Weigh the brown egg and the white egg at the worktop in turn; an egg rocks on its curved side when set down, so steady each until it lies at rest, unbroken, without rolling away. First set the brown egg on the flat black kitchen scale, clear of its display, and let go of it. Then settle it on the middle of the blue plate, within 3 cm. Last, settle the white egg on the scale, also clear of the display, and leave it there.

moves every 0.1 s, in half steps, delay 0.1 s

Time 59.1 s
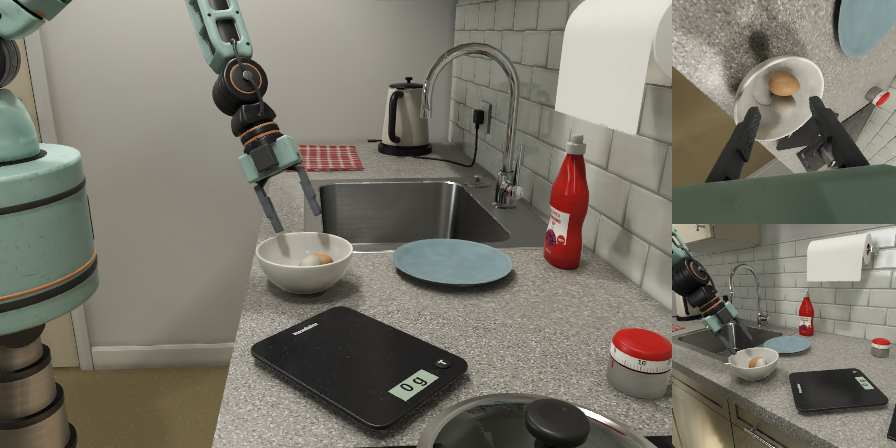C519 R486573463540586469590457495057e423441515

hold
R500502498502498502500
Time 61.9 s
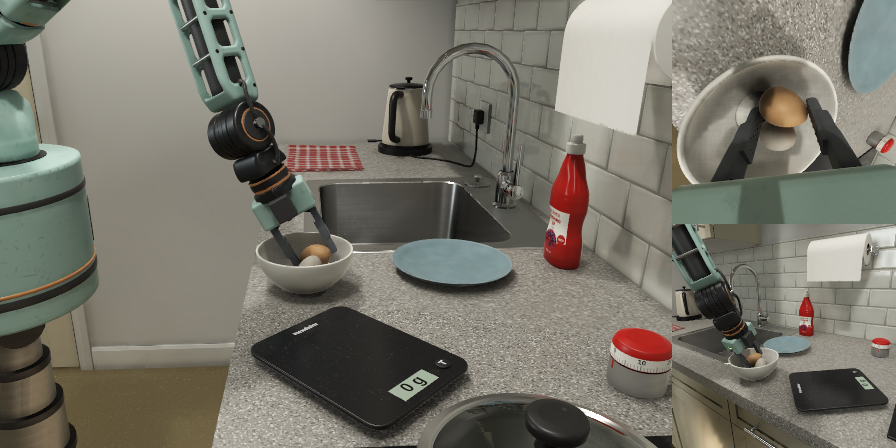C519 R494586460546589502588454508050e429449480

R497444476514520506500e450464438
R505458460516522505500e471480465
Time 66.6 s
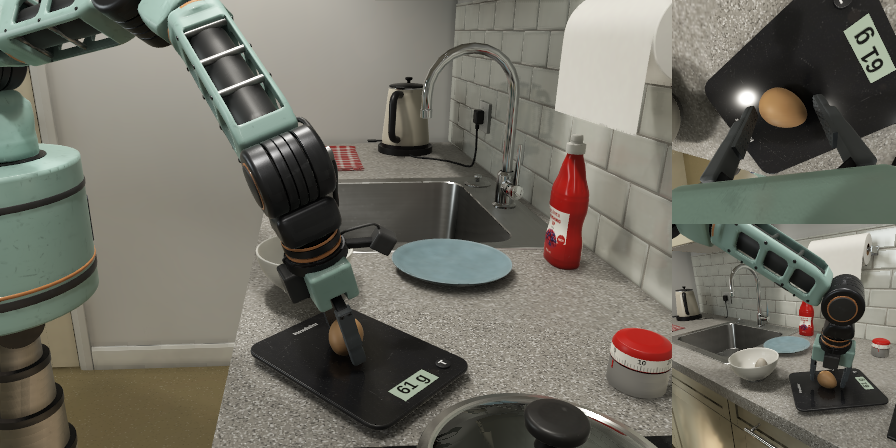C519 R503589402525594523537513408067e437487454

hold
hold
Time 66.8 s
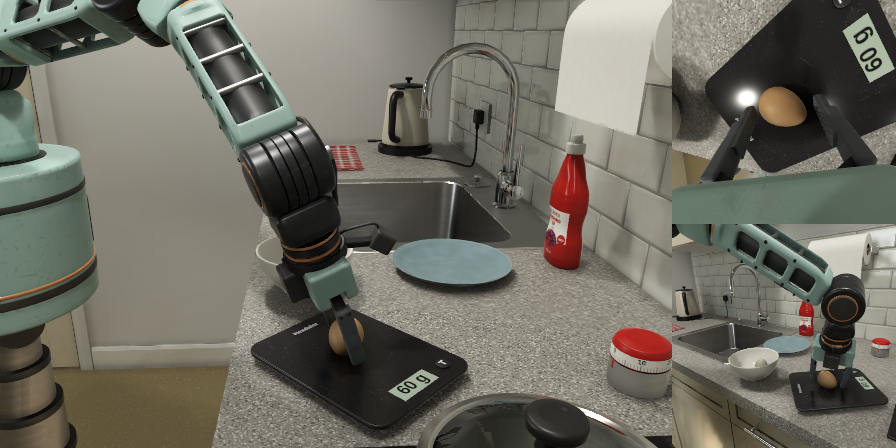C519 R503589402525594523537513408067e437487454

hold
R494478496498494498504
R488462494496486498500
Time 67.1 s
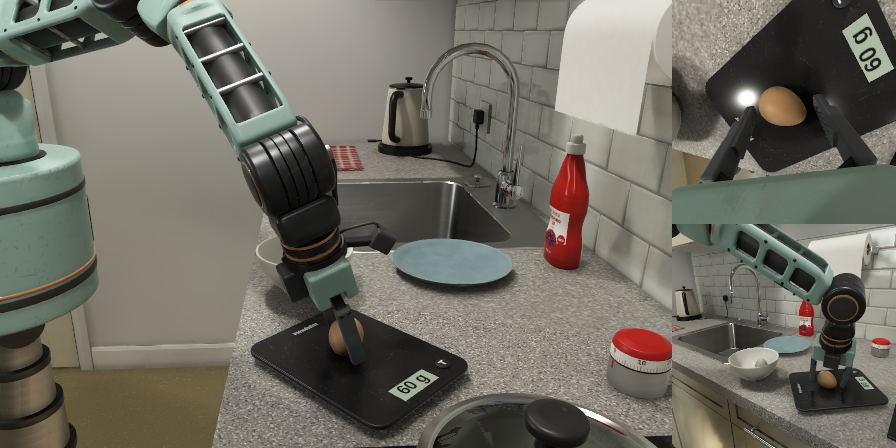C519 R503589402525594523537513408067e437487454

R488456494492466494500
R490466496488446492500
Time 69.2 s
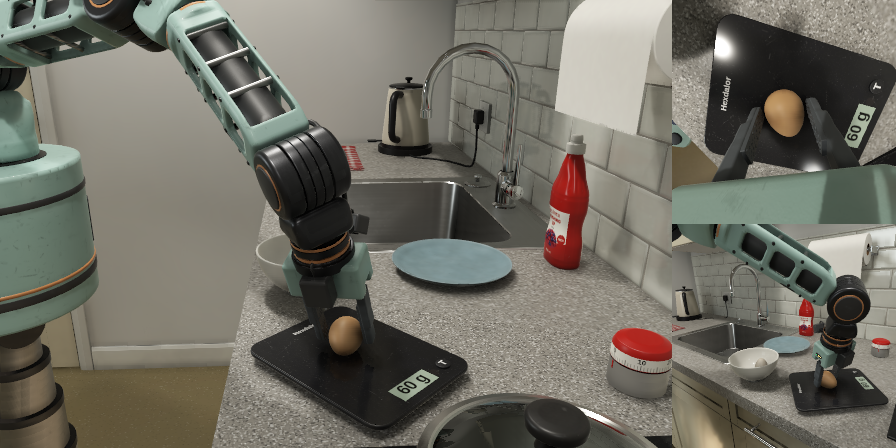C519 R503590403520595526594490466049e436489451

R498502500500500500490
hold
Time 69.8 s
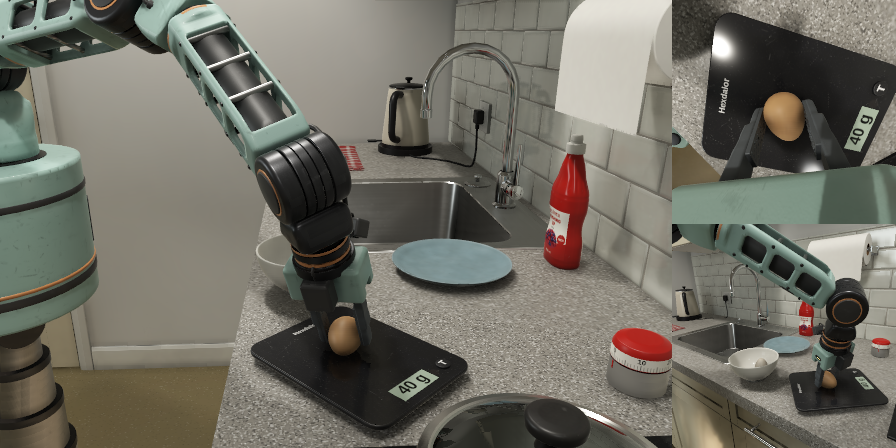C519 R504591404520595526594490466040e436490451

hold
hold
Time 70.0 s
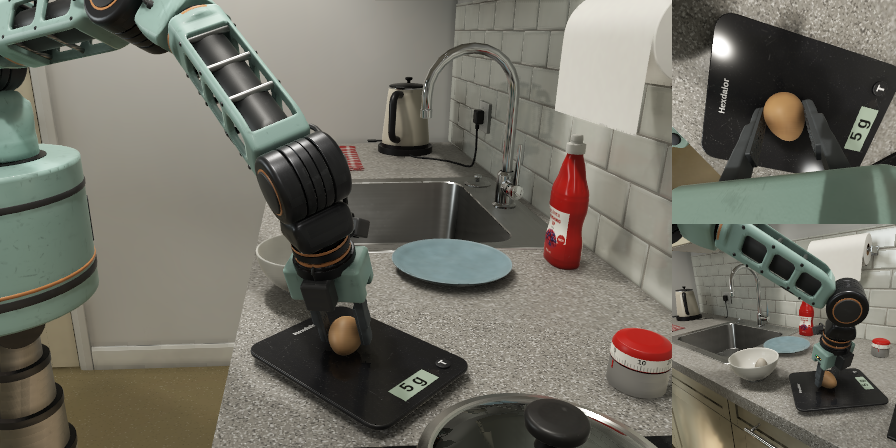C519 R504591404520595526594490466040e436490451

R500486502
R504474508500502500500
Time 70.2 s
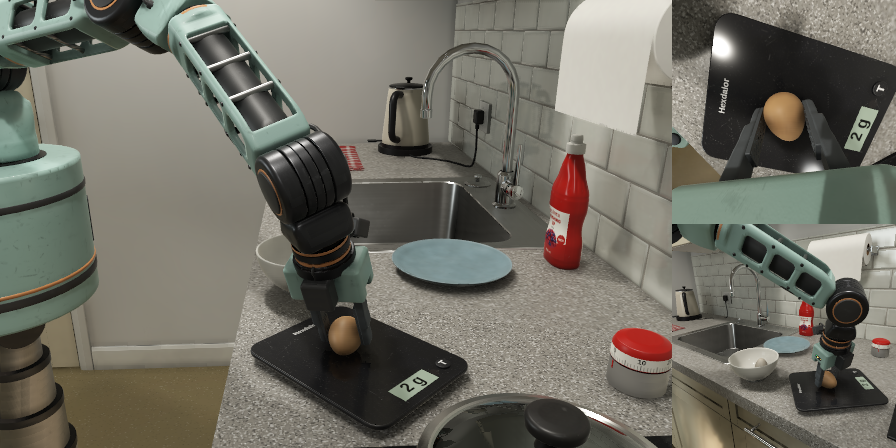C519 R504591404520595526594490466040e436490451

R517464525500504500500
R532464547500508500500
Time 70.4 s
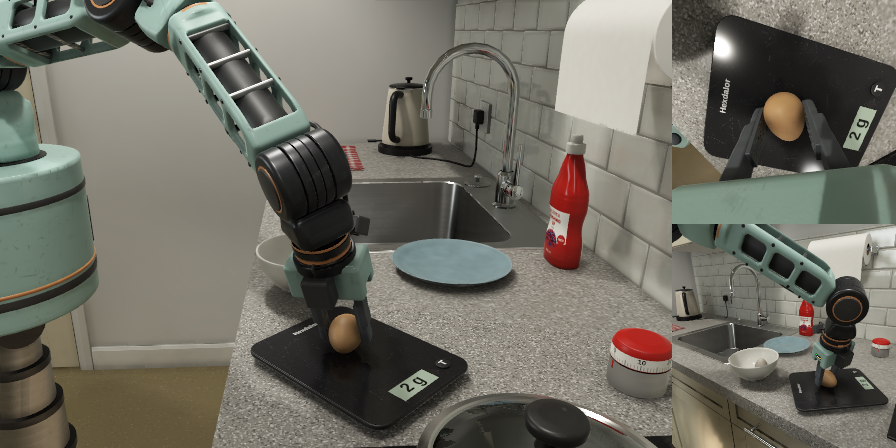C519 R504590404520595526594490466040e436489451

R548468572498512502500
R561476592498518502500
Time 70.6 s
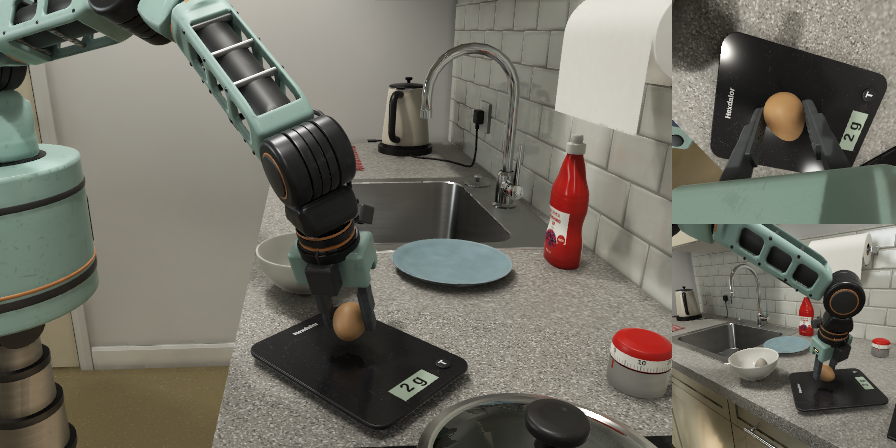C519 R506587407520595525593489465040e437486454

R572482606498522502500e527476575
R578488615500526500500
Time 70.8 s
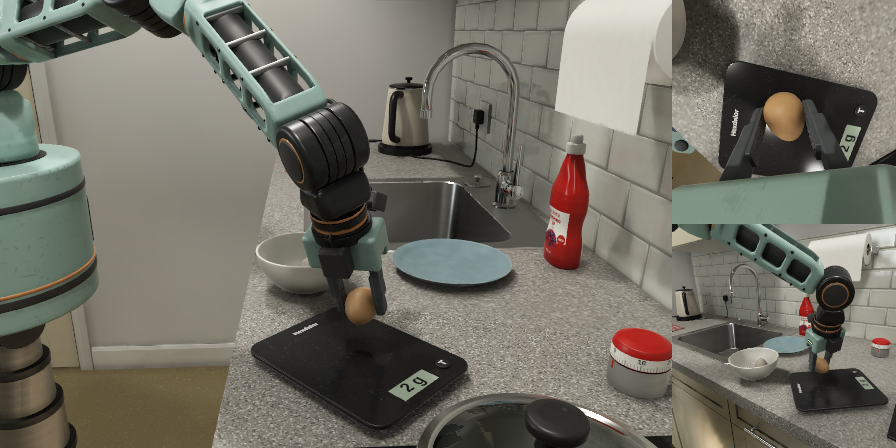C519 R510585414521595524591490461040e439484459

R580492617500528500500
R580494617500528500500
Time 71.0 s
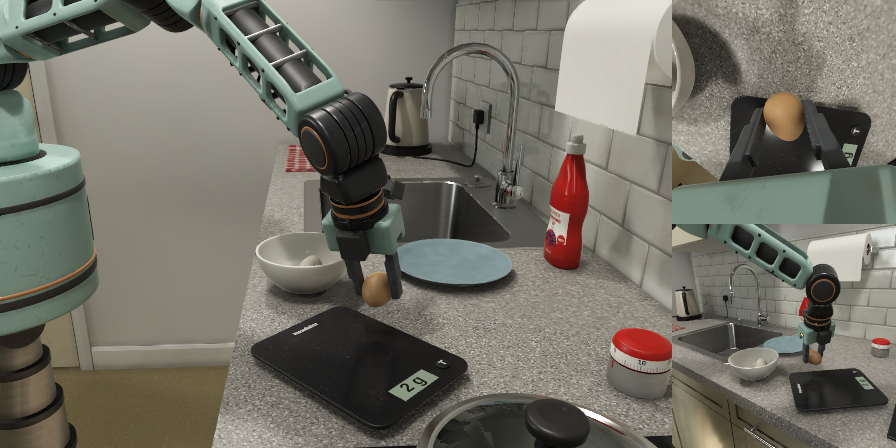C519 R516584423522595522589490455040e441482465

R580498619500528500500
R580502619500530500500
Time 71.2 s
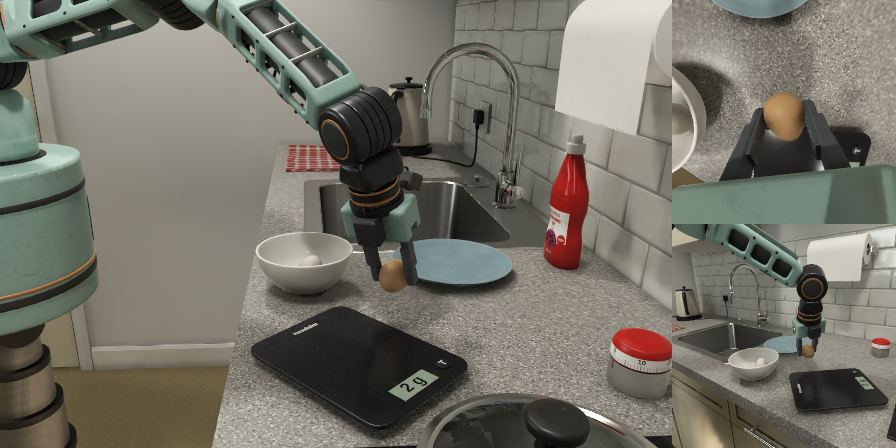C519 R523583432524595520585490448040e443482472

R580504619500530498500
R580508619500528498500
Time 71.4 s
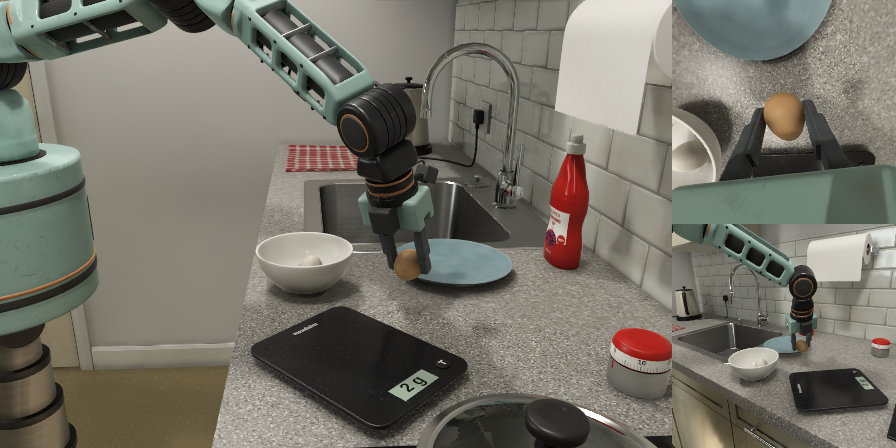C519 R529583442525595518580490441040e445483479

R580512617500526498500e516538567
R578516613502524498500
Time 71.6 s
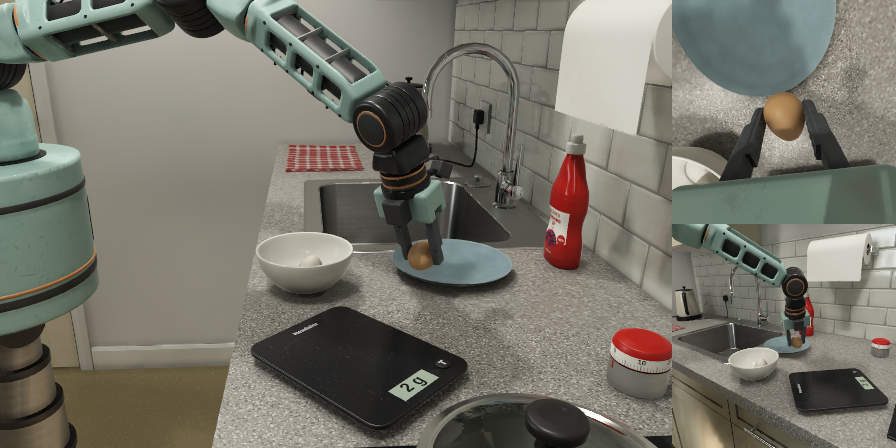C519 R534584449526595517576490436040e447485486

R572522606502522498500
R561526592502518498500
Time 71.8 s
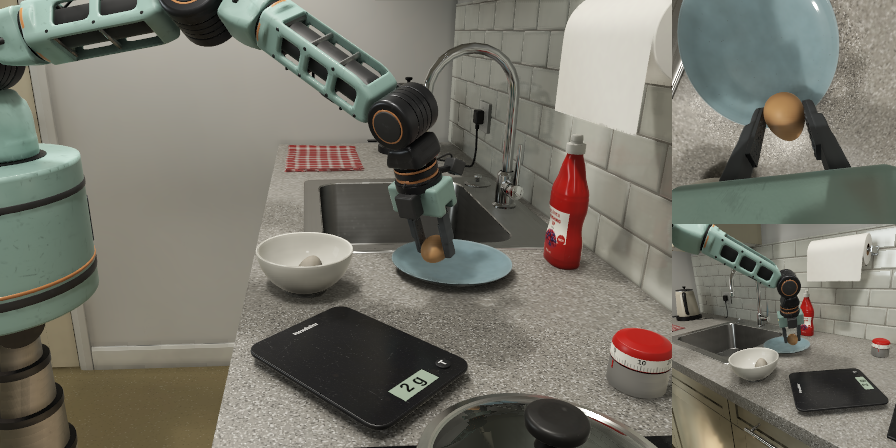C519 R541585458528595515572490431040e448489491

R544534569500512498500
R527540541500508498500
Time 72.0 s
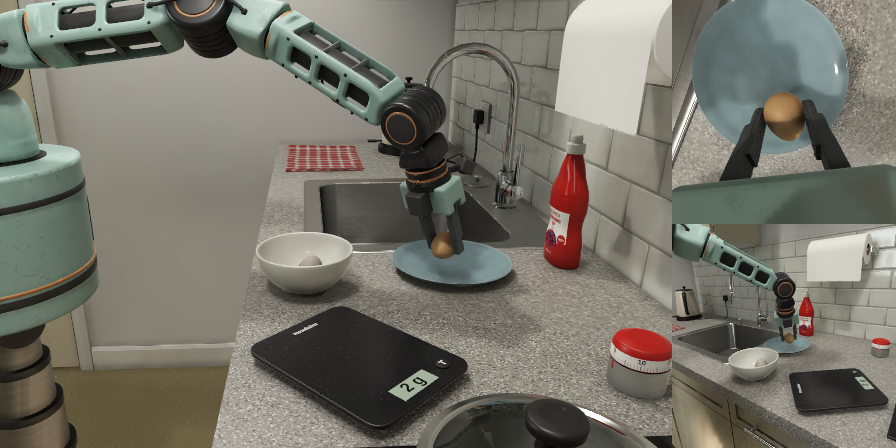C519 R547587469529595513566490426040e449494494

R513530522
hold
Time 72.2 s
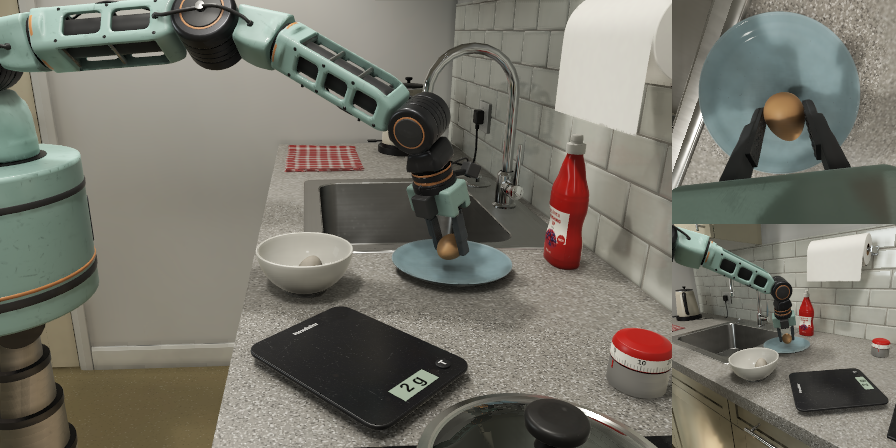C519 R550590473530595512564490424040e450498496

R500506502
R500500500
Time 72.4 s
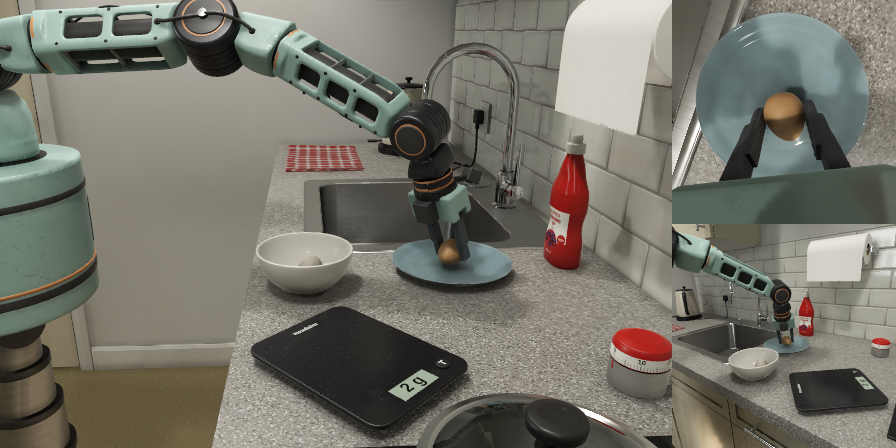C519 R551592474530595512564489424040e450500496

hold
hold
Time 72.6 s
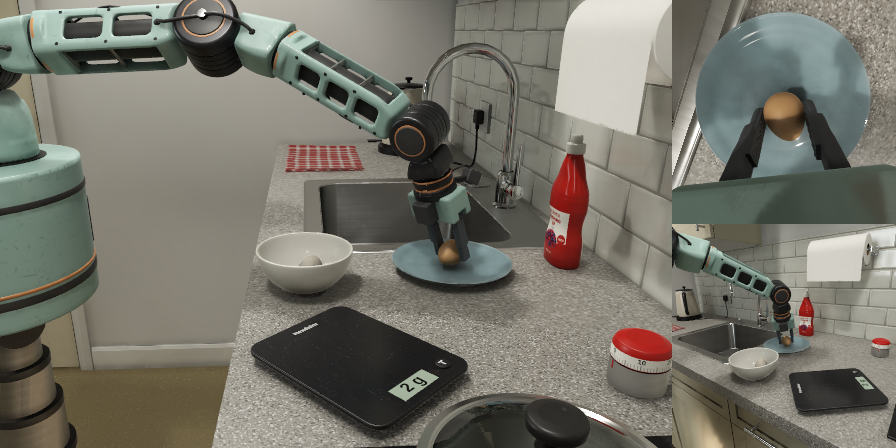C519 R551593474530595512564489424040e450501496

R500500500
R500504500
R500508500
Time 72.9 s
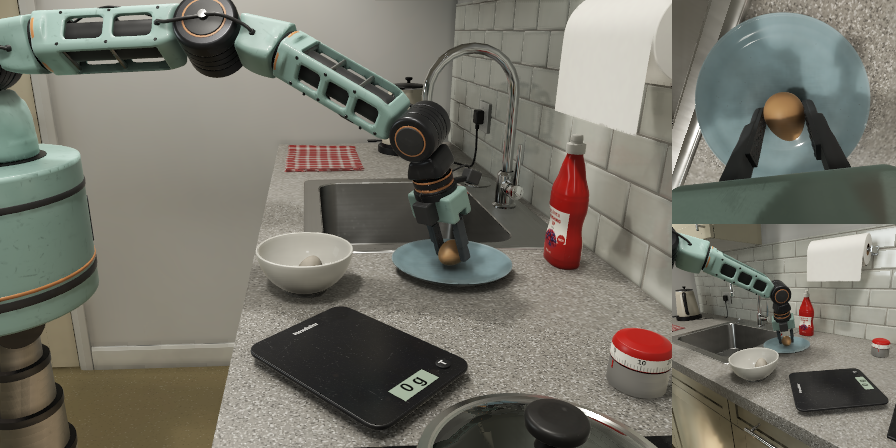C519 R551593474530594512564489424040e450501496

R500510498
R498510500
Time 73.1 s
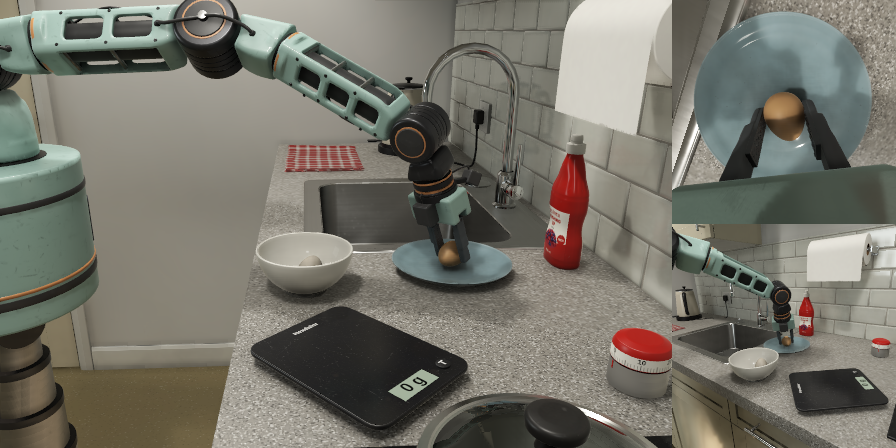C519 R551593474530594512564489424040e450501496

R498508500
R500498500
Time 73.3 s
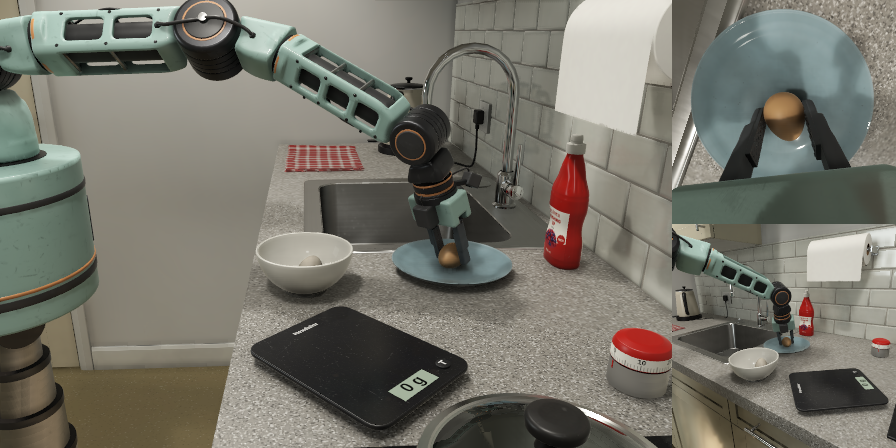C519 R551594474530594512564489424040e450502496

hold
hold
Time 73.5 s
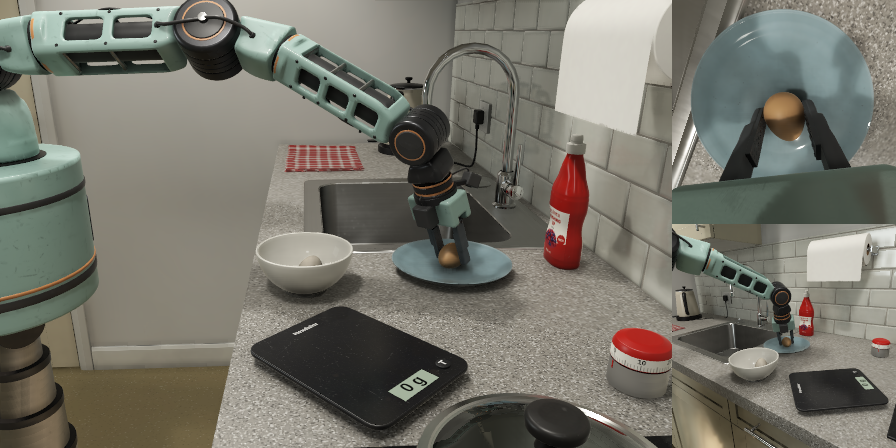C519 R551594474531594512564489424040e450502496

R498498500
hold
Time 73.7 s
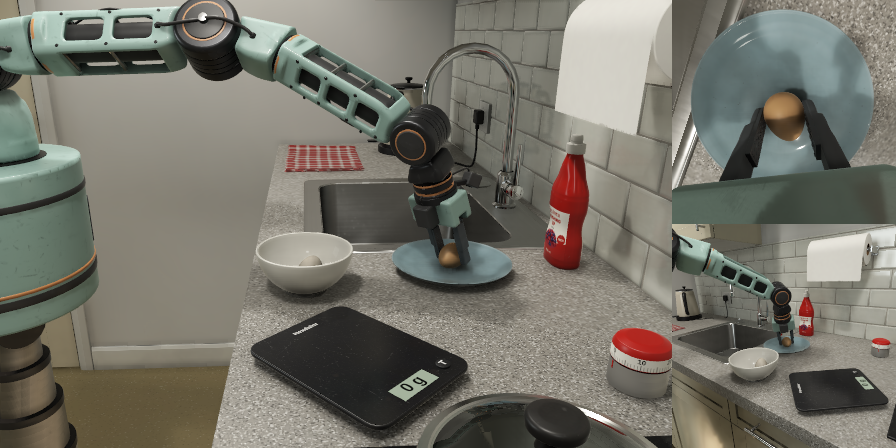C519 R551594474530594512564489424040e450502496

hold
R500498500500500500503
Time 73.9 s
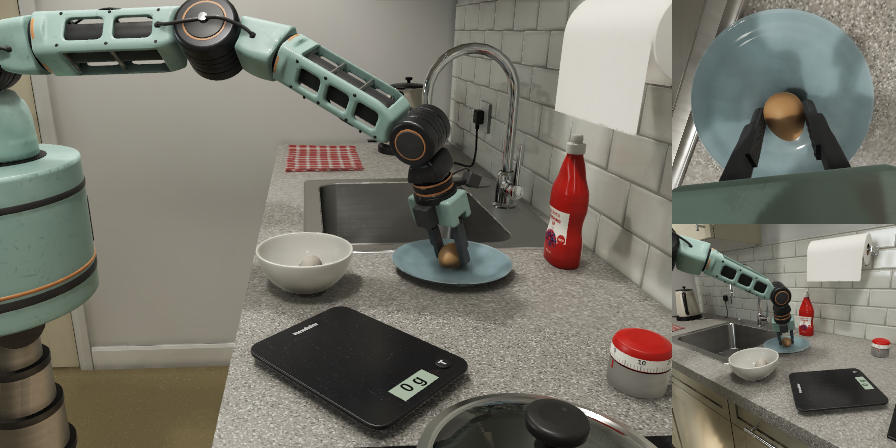C519 R551594474530594512564489424040e450502496

hold
R500500500500500500507
hold
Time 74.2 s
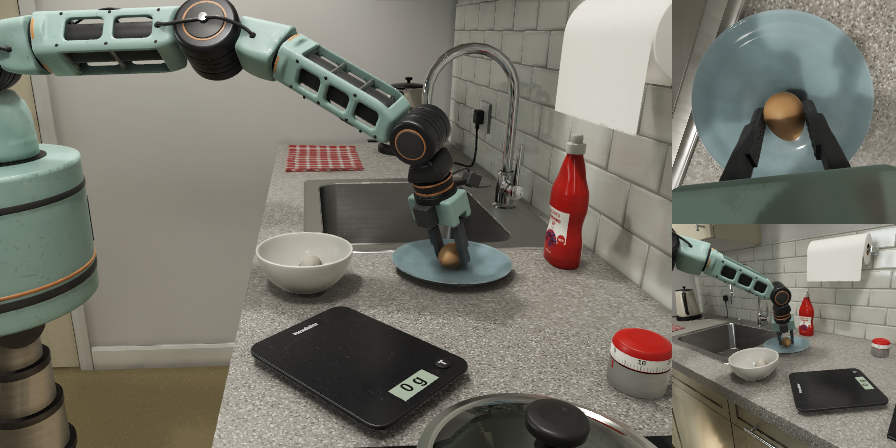C519 R551594474530594512564489424040e450502496

R498498500
hold
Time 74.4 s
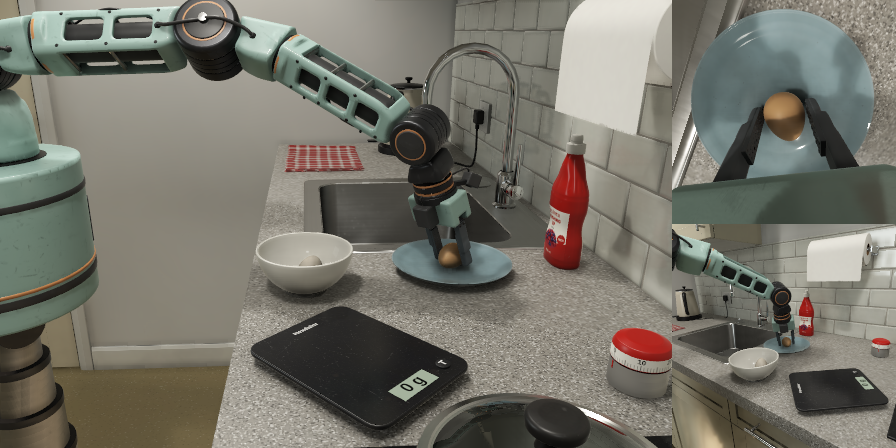C519 R551594474530594512564489424047e450502496

R498498500500500500503
hold
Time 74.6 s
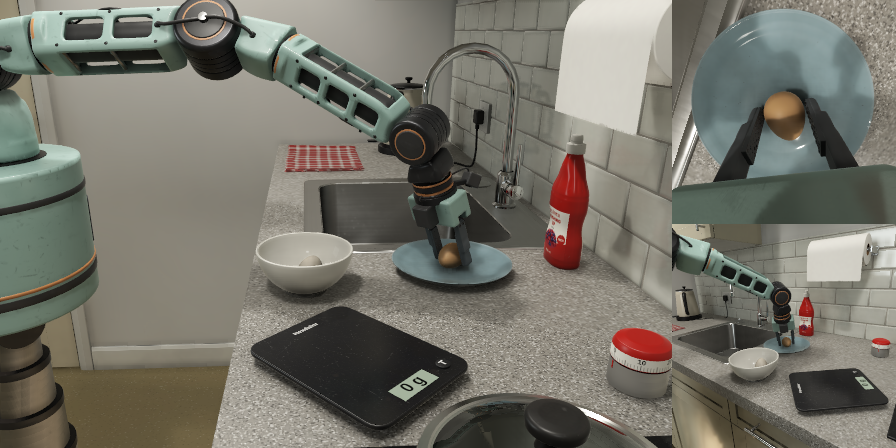C519 R551594474530594512564489424050e450502496

R500496498500500500503
hold
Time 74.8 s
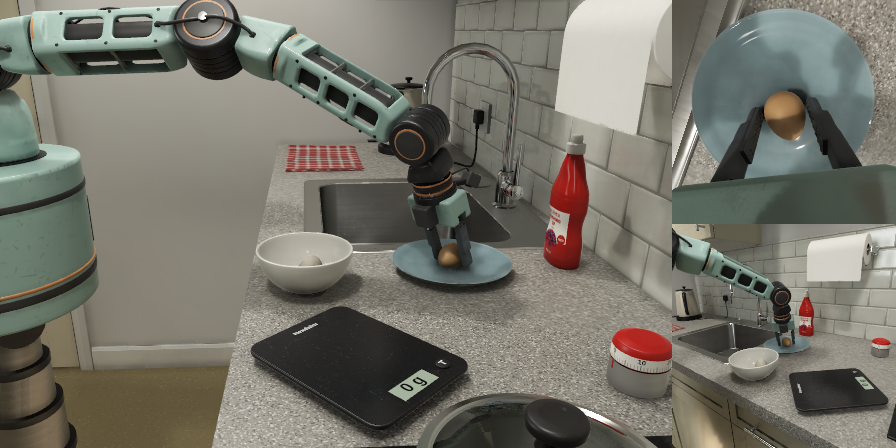C519 R551594474530595512564489424053e450502496

R498494498
hold
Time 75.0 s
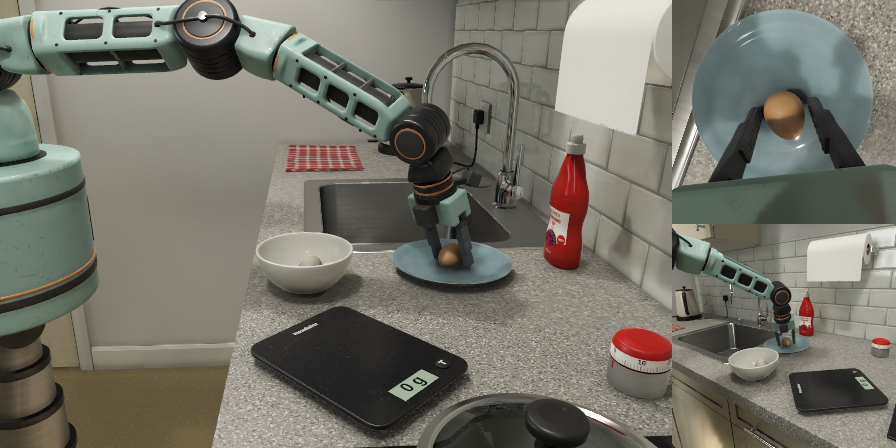C519 R551594474530594512564489424053e450501496

hold
hold
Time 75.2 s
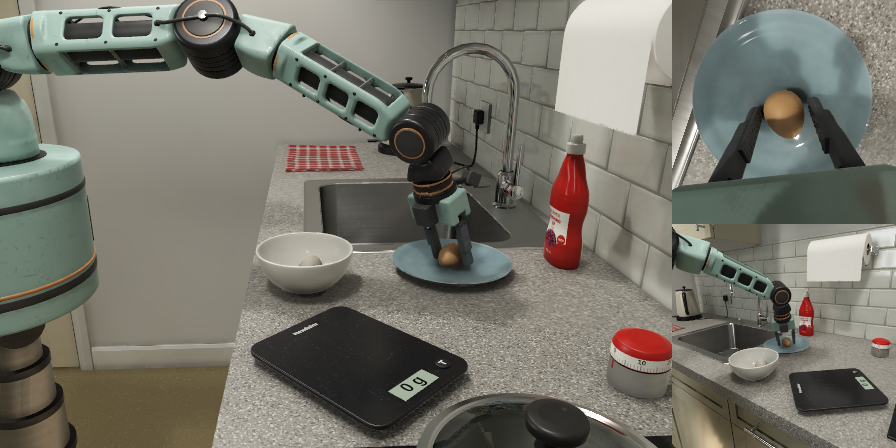C519 R551593474530594512564489424053e450501496

hold
R492474496500500500504
R480448491500498500500
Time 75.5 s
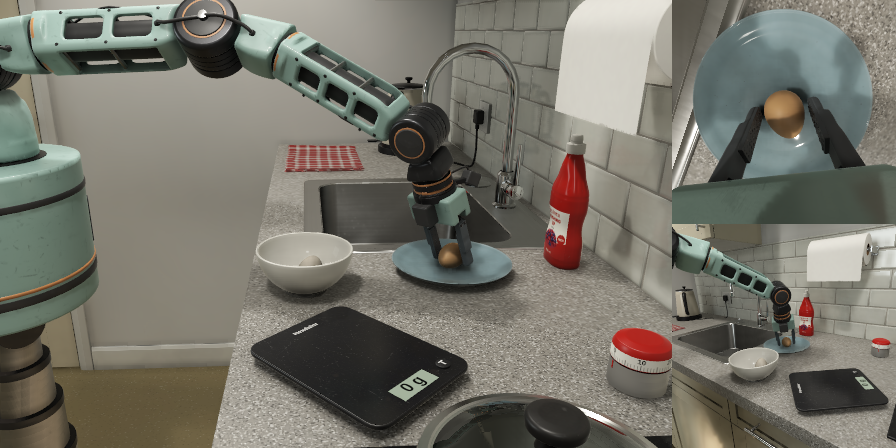C519 R551593474530594512564489424053e450501496

R453426478500488498500
R425422469498478496500
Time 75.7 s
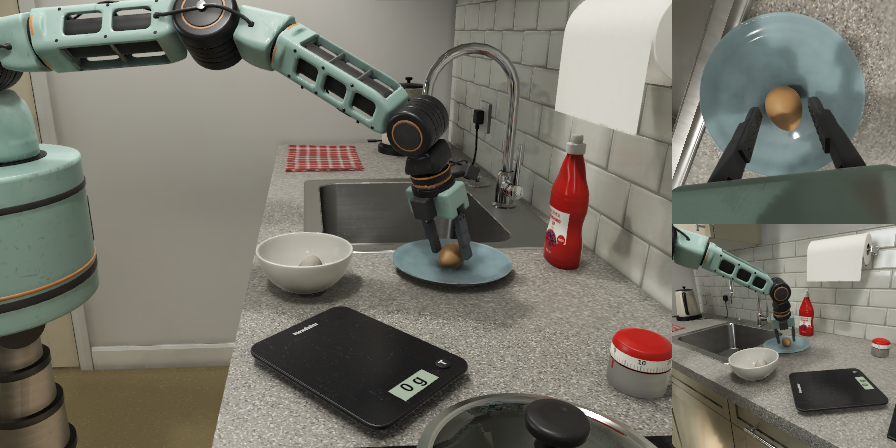C519 R549589473530594512564489424057e450497497

R403430459498470494495
R388440456498464494500e459364475
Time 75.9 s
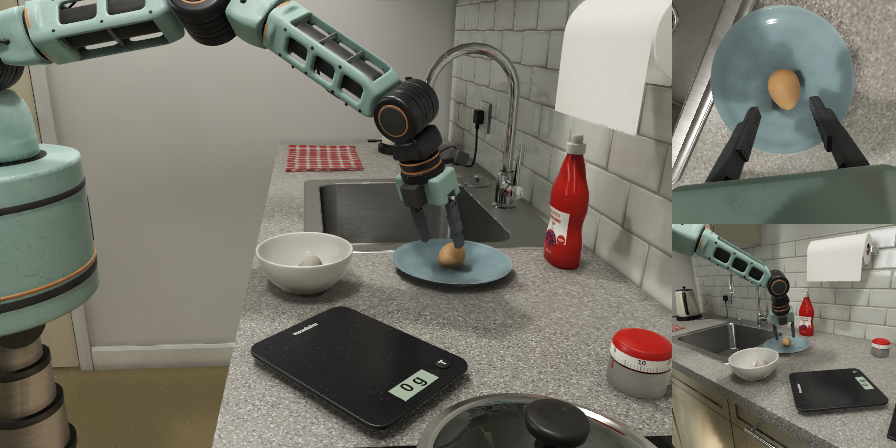C519 R543583470531594514569488428057e448488498

R380452452498460492500
R378462450498456492500
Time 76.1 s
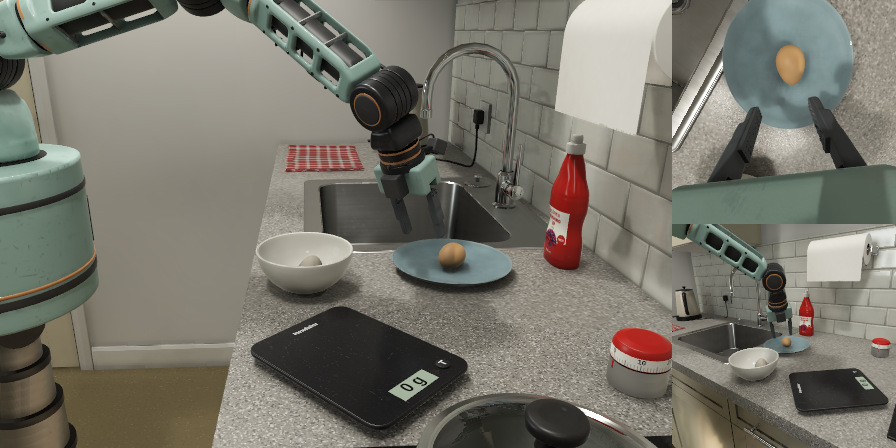C519 R537579467531594516573487433054e445477497

R376470448498454490500
R374474448498454490500
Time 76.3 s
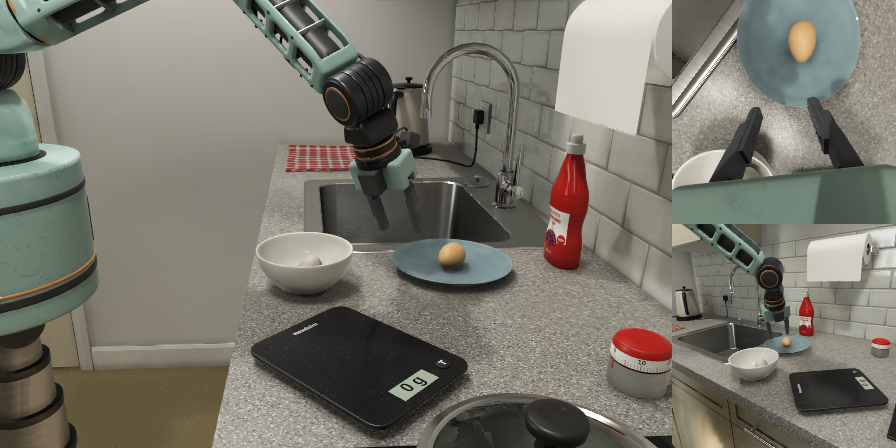C519 R525575462532593520582484445052e441467493

R374478448498454488500
R372482448498456488500e442430428
